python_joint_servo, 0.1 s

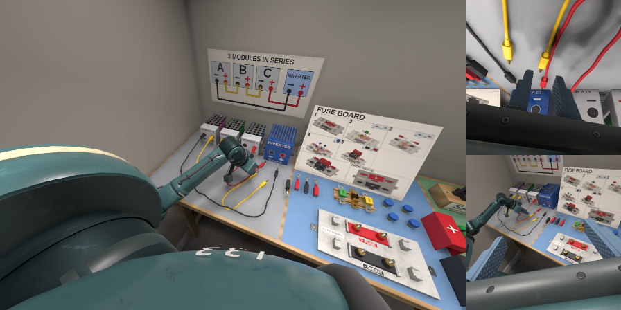R joints -23 64 84 128 -48 86 -11, 268 -326 480, 59 70 -40, 76 -65 -2, 110. L joints 16 27 -17 108 28 -83 10, 507 230 68, 49 -13 -86, 25 97 0, 30. Torso joints 493. Base. Head 34 43. Camera 98 46 566, 61 40 -68, 55 -83 0
right.servo_j([-0.401, 1.123, 1.466, 2.232, -0.834, 1.496, -0.195])
right.gripper.move(0.110)
left.servo_j([0.275, 0.479, -0.298, 1.887, 0.486, -1.443, 0.169])
left.gripper.move(0.030)
torso.move(0.493)
base.move(0.000, 0.000, 0.000)
head.move(0.586, 0.752)

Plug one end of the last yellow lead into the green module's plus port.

right.servo_j([-0.401, 1.123, 1.465, 2.232, -0.835, 1.495, -0.195])
left.servo_j([0.285, 0.472, -0.309, 1.846, 0.491, -1.413, 0.143])
